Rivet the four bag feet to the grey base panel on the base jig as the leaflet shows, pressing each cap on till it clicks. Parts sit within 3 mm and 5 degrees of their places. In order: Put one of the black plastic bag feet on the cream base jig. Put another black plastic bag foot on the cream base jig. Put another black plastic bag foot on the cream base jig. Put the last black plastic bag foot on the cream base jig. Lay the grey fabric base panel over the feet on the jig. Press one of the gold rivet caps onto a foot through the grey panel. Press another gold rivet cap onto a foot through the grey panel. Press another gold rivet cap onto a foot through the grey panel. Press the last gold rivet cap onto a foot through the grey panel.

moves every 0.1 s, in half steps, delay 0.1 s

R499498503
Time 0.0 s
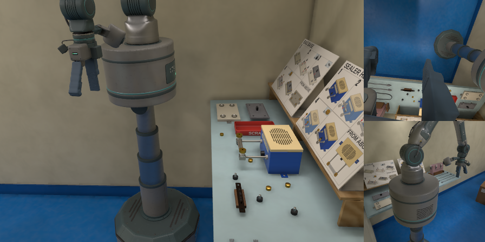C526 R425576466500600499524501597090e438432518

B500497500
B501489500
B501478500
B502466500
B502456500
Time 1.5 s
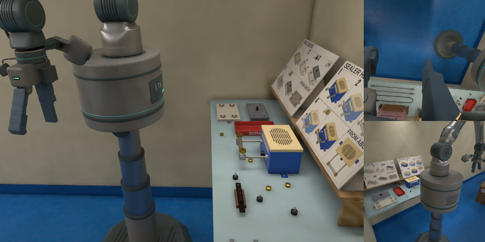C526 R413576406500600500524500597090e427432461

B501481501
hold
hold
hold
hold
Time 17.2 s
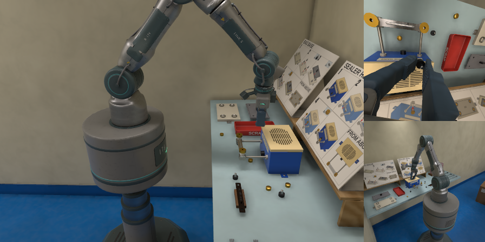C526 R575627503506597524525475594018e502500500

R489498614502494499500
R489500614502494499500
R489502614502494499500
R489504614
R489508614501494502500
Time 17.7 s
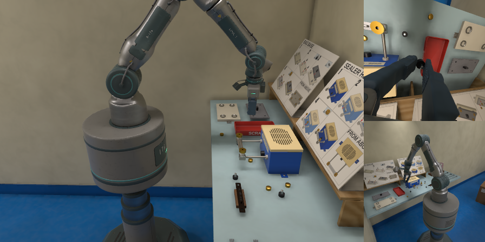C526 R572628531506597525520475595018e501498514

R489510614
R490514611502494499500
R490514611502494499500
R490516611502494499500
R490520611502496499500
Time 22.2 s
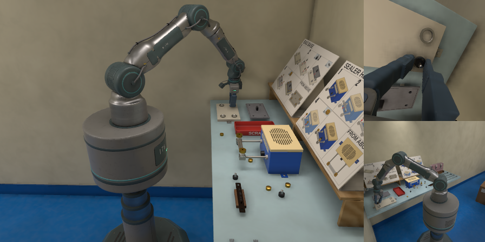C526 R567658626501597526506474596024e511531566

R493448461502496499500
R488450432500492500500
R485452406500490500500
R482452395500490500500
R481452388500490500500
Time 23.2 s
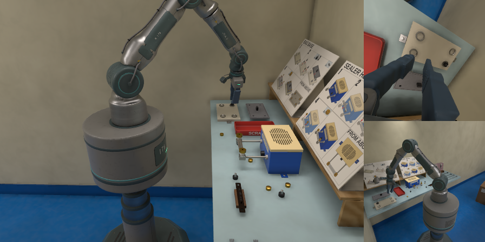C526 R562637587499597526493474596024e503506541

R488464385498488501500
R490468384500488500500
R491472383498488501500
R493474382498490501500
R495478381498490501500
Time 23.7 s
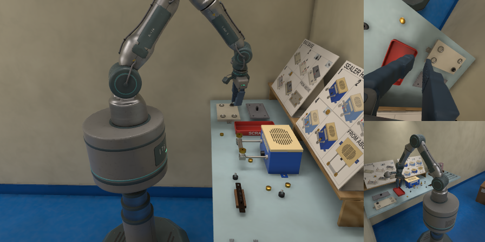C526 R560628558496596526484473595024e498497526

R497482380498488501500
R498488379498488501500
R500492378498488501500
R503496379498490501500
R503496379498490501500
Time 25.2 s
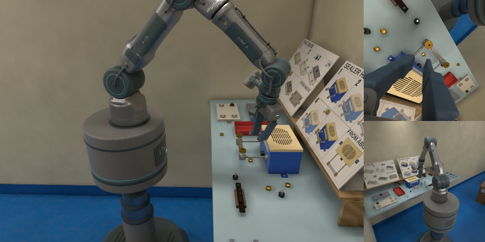C526 R564627469489596524457473586024e503505484

R530556401497488499500
R534562408497490499500
R533566416497490499500
R532566423497490499500
R529556433497490499500
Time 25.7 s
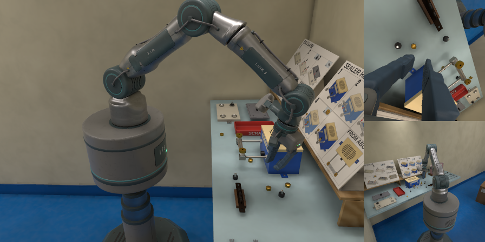C526 R572641445486596523449473582024e513523469

R524548447499492498500
R516540465
R508534480497496499500
R503518494497498499500
hold
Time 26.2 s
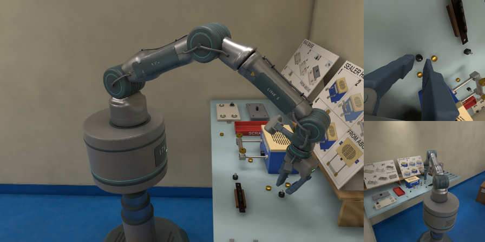C526 R577654432485596522444473579024e519539462

hold
R499498503
hold
R497500506
R491506514
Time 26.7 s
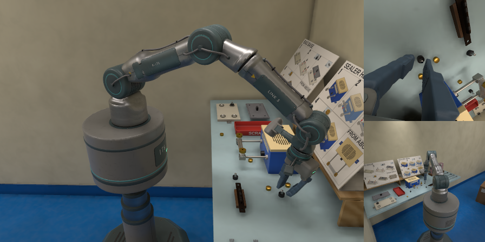C526 R577655432485597521444474578024e519540461

R489514514
R494522510
R497528504
R501528502
R498520501
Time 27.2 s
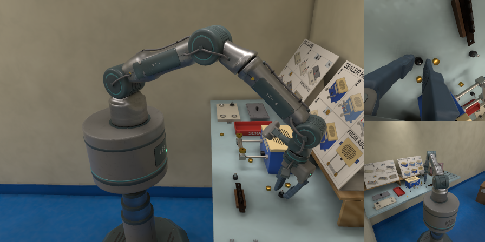C526 R576659434485597521444474578024e520541462

hold
hold
hold
R499498503
hold
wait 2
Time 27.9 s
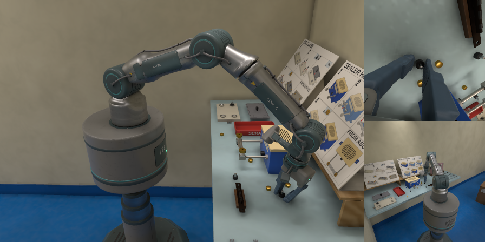C526 R576662434485597521444474578024e521543461

R499498507
hold
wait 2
R498498501500500500490
hold
hold
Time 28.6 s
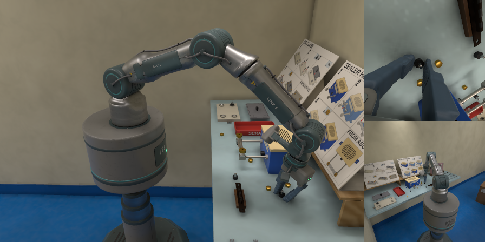C526 R576662434485597521444474579024e521543462

hold
hold
R499496503500500500495
hold
hold
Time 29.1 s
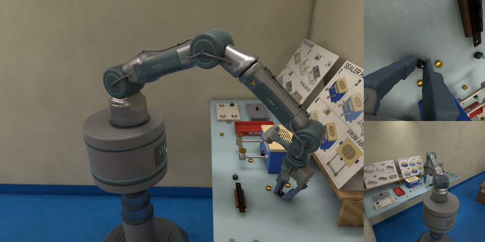C526 R576662434485597521444474578018e521543461

hold
R497478504
R494458510
R485436528
R472430550
R463424568
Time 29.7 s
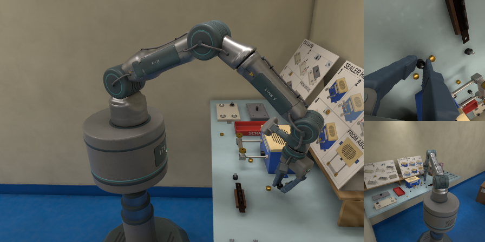C526 R575654437485597521444474579018e519537463

R457422578
R456424586
R456426590
R460436597
R463444602
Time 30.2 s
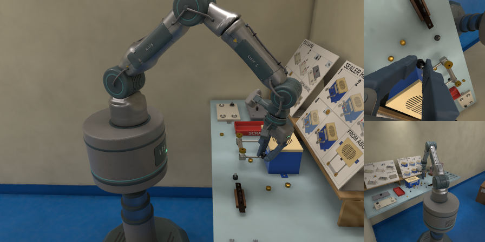C526 R564636457486597521444475579018e509514476

R466456610
R471464614
R476478618
R480488618
R483494619
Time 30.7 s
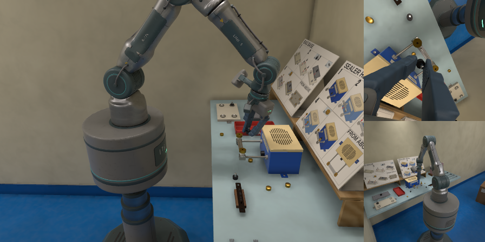C526 R557628484485597520444475579018e500501491

R485496620
R484498621
R484498621
R483498619
R484498618
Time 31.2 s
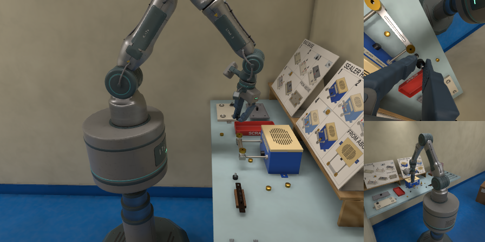C526 R553627514485597520444475579018e497496506

R484500618
R487502619
R490504620
R492508619
R493512618502500499500
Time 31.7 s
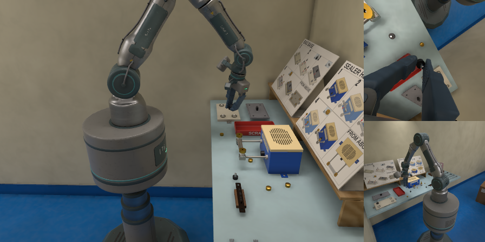C526 R550628544485597520444475579018e496495519

R493516618
R496516619
R498520618
R501524616
R503526615
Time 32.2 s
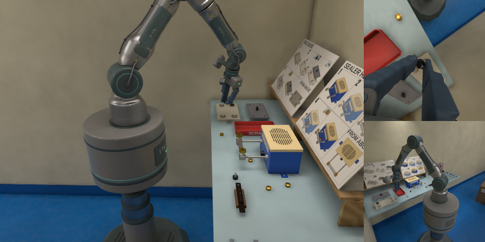C526 R548633574485597520444475579018e498499534

R506528616502500499500
R506532616
R508534615
R507534614
R508532611
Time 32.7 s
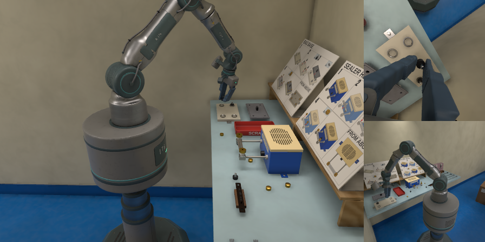C526 R549641602485597520444475579018e502510551

R507530605
R507526591
R505526574
R502528548
R501530524
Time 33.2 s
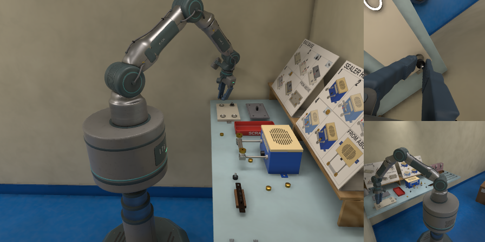C526 R550649625485597520443475578018e505522565

R501520506
hold
hold
hold
hold
hold
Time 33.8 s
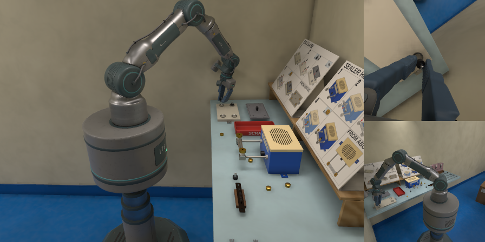C526 R551653627485597521444474578018e506526568

hold
R497496495
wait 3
R497510499
R496524500
R497528499
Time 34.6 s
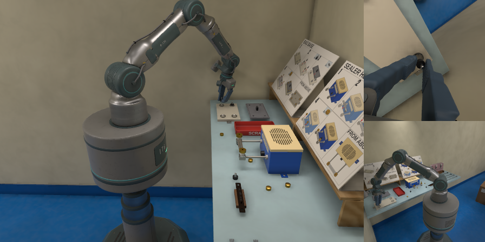C526 R551653627485597521444474578018e506526567

R497522499
hold
R496502497
hold
hold
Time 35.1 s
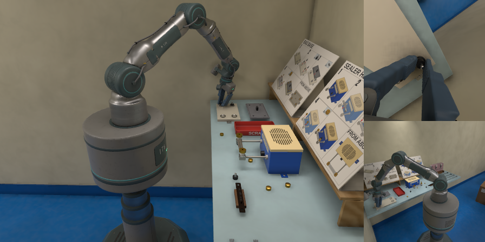C526 R551658627485597521444474578018e508529569

hold
R499496498500500500510
R497496499500500500506
hold
R497498499
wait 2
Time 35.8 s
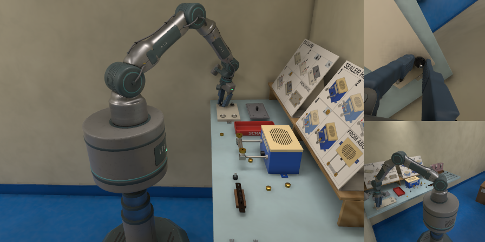C526 R550658627485597521444474578024e508529569

hold
hold
R498478496
R498462488500498500500
R499458460500490500500
R501470428500480500500
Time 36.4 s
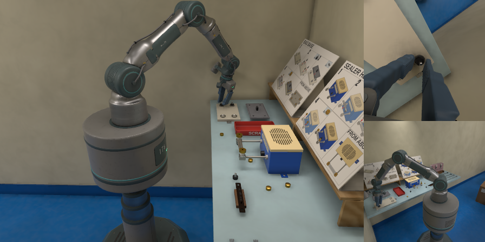C526 R551654625485597521443474578024e507527568

R503476402500472500500
R503480388500470500500
R501482385500468500500
R501484385498468501500
R503486384498468501500
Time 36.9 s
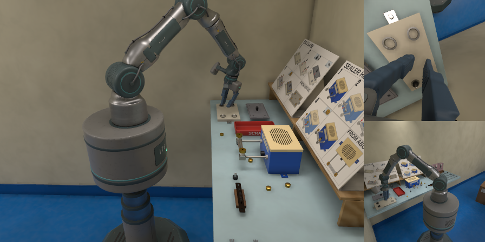C526 R552649603481597518427474564024e508518556

R502490382498468501500
R502492382498468501500
R502494382498468501500
R505496383498468501500
R505496383498468501500
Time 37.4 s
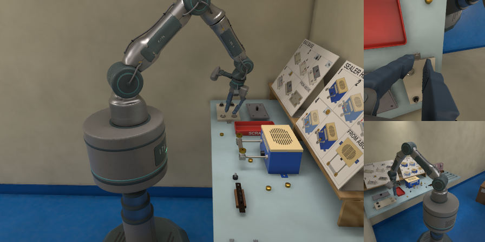C526 R553647571476596511412474539024e511513542

R505496383497468499500
R502498382499468498500
R502502382499468498500
R505504383498468501500
R506510389498470501500
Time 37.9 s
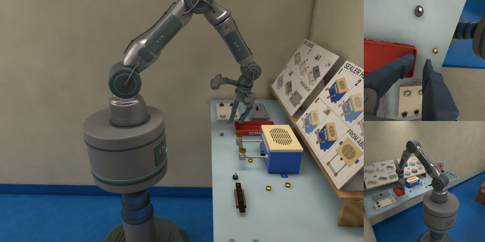C526 R555648542475597505404474513024e513510528

R505514396498472501500
R502518409497476499500
R502518425497480499500
R501522450497486499500
R501524470497492499500
